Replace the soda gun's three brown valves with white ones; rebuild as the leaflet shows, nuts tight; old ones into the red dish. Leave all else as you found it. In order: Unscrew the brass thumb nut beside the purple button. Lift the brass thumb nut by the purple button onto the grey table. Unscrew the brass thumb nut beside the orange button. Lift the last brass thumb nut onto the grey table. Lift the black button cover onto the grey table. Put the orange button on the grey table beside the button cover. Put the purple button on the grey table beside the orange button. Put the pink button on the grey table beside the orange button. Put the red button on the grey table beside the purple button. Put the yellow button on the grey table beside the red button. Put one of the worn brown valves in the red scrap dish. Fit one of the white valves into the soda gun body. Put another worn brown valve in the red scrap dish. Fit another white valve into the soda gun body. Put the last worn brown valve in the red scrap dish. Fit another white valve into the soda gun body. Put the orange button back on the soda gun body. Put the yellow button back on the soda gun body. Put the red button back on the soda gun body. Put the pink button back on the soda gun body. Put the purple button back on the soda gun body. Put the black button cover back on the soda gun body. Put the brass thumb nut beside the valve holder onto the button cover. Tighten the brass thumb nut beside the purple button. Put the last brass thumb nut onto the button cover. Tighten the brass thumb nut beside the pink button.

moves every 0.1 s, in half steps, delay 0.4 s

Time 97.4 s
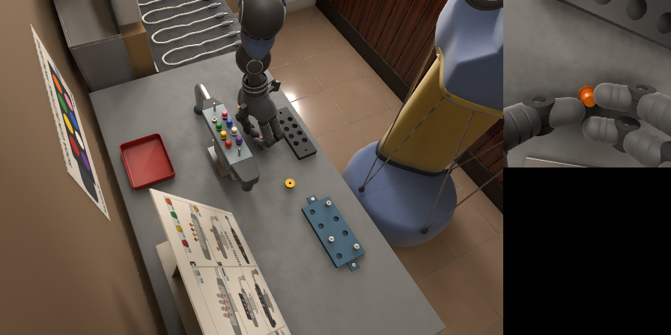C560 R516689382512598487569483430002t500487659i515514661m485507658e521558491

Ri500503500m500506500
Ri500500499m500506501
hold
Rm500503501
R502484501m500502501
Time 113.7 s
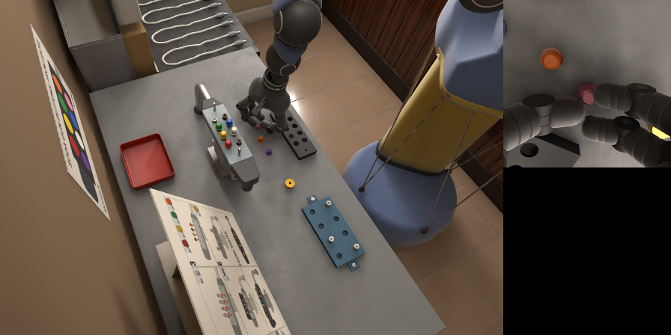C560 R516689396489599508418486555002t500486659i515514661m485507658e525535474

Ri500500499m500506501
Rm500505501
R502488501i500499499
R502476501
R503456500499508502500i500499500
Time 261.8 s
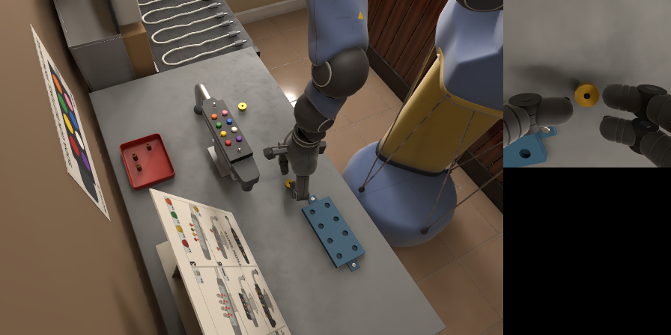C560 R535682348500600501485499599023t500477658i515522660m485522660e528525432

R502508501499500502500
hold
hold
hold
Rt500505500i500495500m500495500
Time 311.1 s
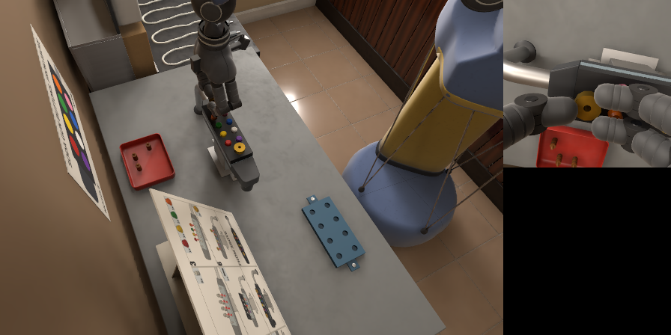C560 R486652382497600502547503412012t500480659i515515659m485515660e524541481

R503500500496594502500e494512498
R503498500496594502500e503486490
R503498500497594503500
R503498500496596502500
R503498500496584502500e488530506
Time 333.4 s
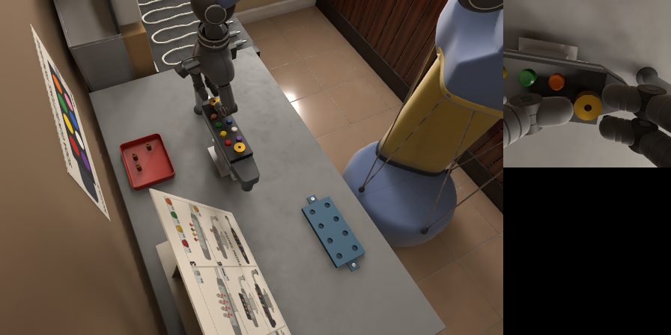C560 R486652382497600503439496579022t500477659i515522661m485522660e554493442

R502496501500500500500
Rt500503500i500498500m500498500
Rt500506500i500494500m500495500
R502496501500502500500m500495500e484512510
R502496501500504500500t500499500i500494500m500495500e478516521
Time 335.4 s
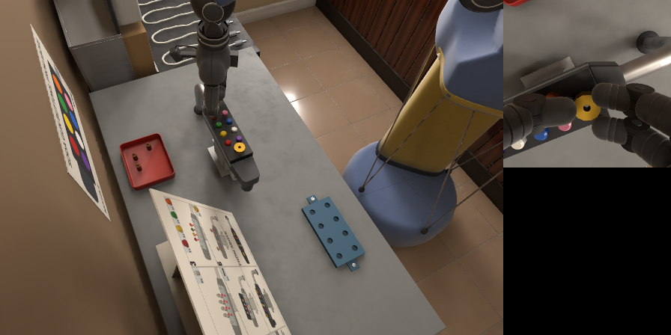C560 R486652382497600502512499599012t500480659i515513660m485515661e541509464

R503498500497604500500
R501498498497606500500
R501498498496606502500e477540512
R501498498496604502500
R500498500496604502500
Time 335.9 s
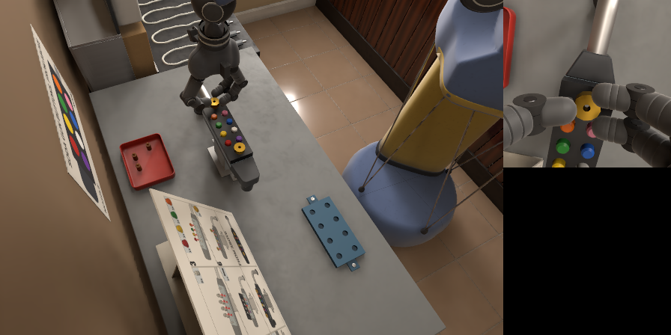C560 R486652382496600502587502550012t500480659i515513660m485515660e535519472

R500498500496598502500e485526506
R500498500497584503500
R500498500499574502500e490516500
R500498500497568500500
R500498500496568502500
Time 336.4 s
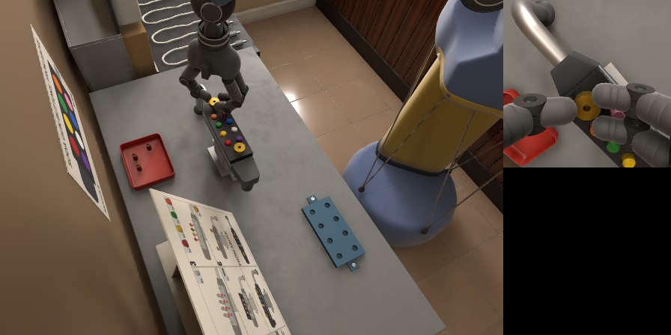C560 R486652382497600502587504451012t500480659i515513660m485515660e529529477

R500498500497568503500m500491495e501494493
R500498500499568502500e506482487
R500498500499568502500
R497498500496560502500
R497498500497544500500i500497498m500489494
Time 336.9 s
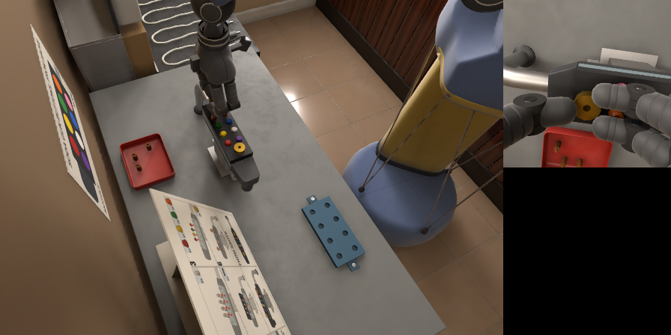C560 R486652382497600502545503411012t500480659i515513660m485516661e528533478

R496496502499528502500
R497496500500524500500e497502495
R497496500499522502500i500500499e502492491
R497496500499522502500e507482488
R502496501500496500500e494510501
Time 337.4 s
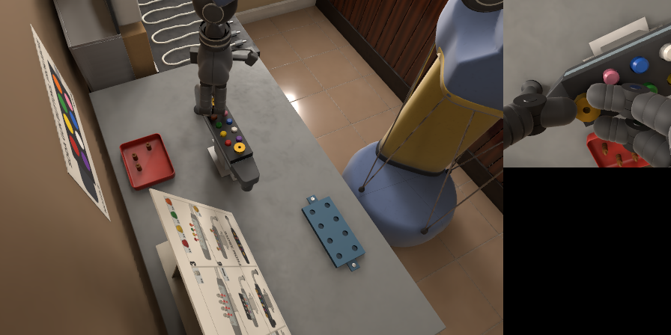C560 R487652382497600502491502400010t500480658i515509658m485517661e527533478

hold
hold
Rt500506498i500500501m500490494
hold
R504496501500500500500
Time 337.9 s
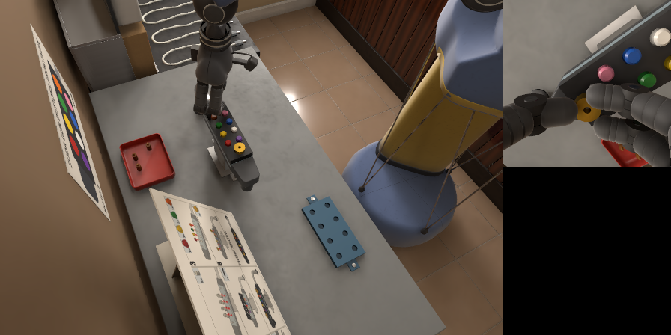C560 R487652382496600503480502402009t500481658i515509658m485517661e528532478

hold
hold
hold
Rt500504498m500491495
Rt500502499m500496498
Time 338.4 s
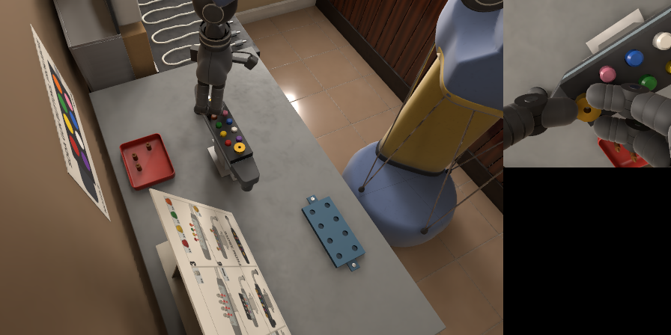C560 R487652382496600502482502402009t500481658i515509659m485517661e527533478

R502498501500498500500t500499500i500501500m500501500
Rt500498500i500502500m500502500
Rt500496500i500504500m500504500
Rt500495500i500505500m500505500
Rt500490500i500519501m500510499
Rt500484503i500528503m500517502
Rt500483511i500538516m500523515
Rt500478517i500523516m500523516
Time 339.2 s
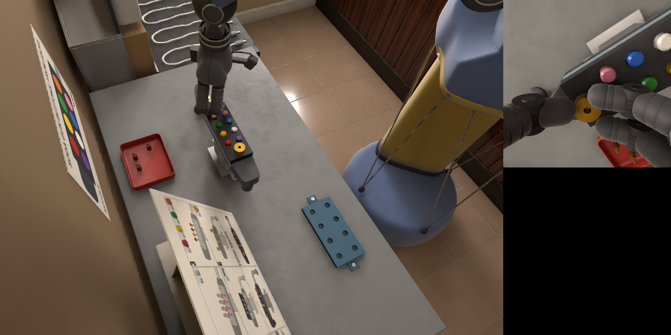C560 R487652382497600503483502402014t500478658i515510658m485519661e528533478

Rt500486514i500510512m500514512
Rt500492507i500510509m500506504
R503510500i500513508
Ri500518508m500501501
Rt500499500i500523508
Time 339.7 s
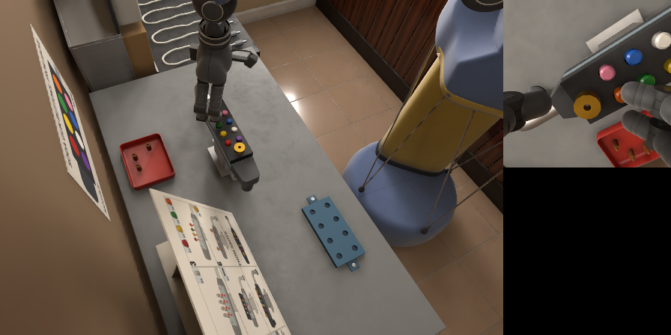C560 R487651382497600502483501402067t500453672i515539670m485547675e528532478

Rt500499500i500526507
R503516500i500529505
R503504500i500531504e505480475
R501482498i500517500e521450468
R503446497504500501500i500519499e531436471
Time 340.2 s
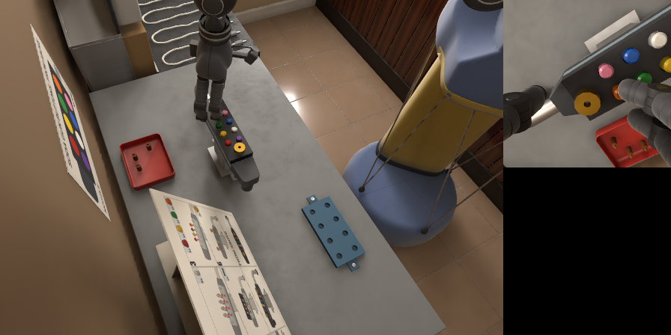C560 R487649382496600500483500402073t500448677i515537676m485551678e528533480

R505416497i500516498e533442485
R515398504i500499498e534448502
R528394510i500490499e538452513
R553408517500500500500i500489499e552442519
R578430522i500492499e565434525
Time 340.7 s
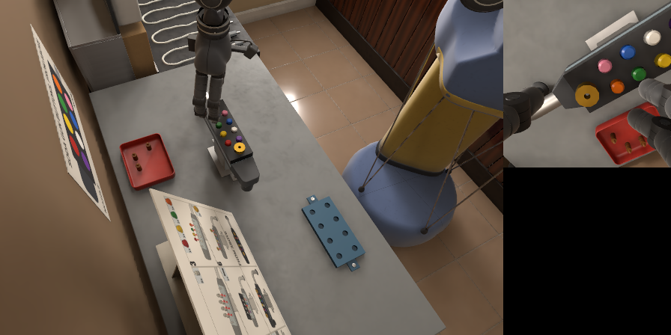C560 R487644382497600502483501401085t500448677i515561680m485551678e532525477

R598454526500500500500e555454537
R604472528e536482550
R592486526e522500549
R578492522500500497500e517504540
R560494515e511504527
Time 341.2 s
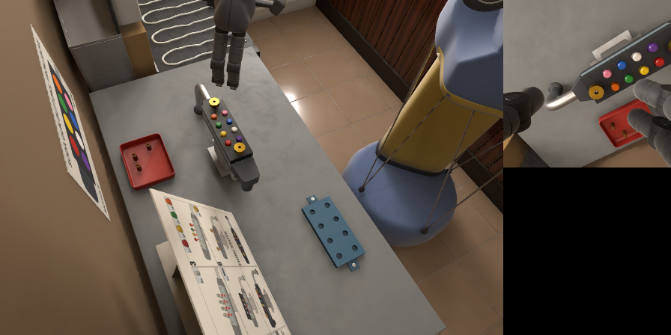C560 R499621385496600502483501401081t500448677i515552678m485551678e546509482

R544494510e505504519
R523496506e500504510
R510498503
hold
hold
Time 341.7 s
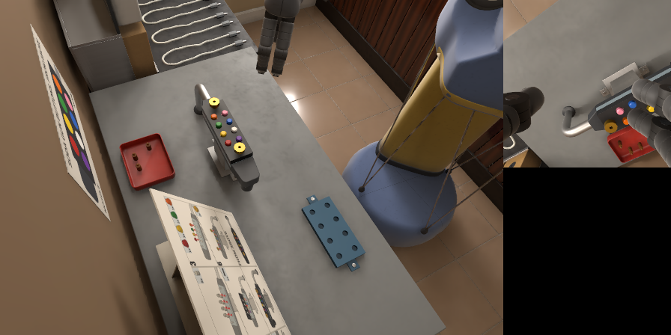C560 R519618391496600501483500401080t500448677i515551678m485551678e554506493

hold
hold
hold
hold
hold
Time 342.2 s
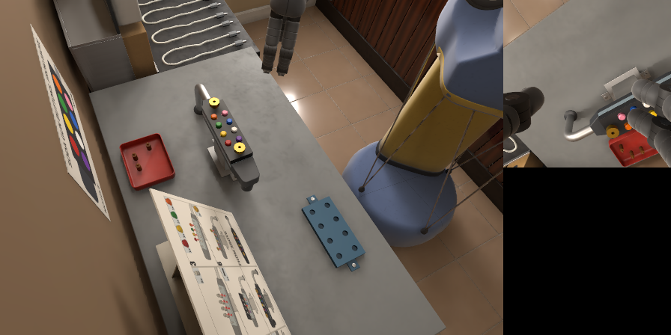C560 R521618391497600501483501401080t500448677i515551678m485551678e555506494

hold
hold
hold
hold
hold
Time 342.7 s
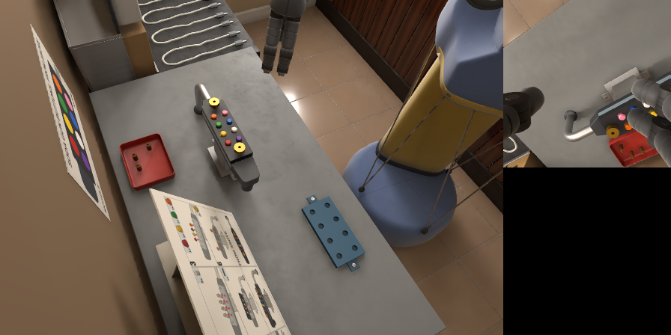C560 R521618391497600501483501401080t500448677i515551678m485551678e555506494

hold
hold
hold
hold
hold
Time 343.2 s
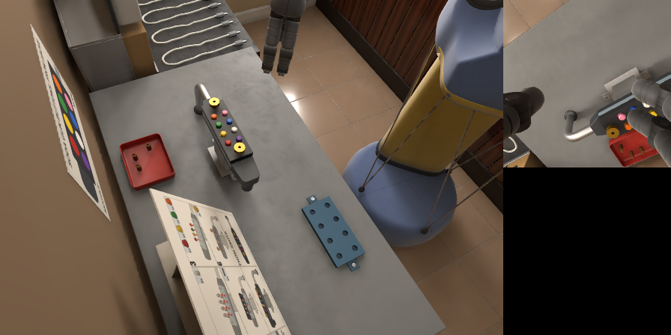C560 R521618391497600501483501401080t500448677i515551678m485551678e555506494

done
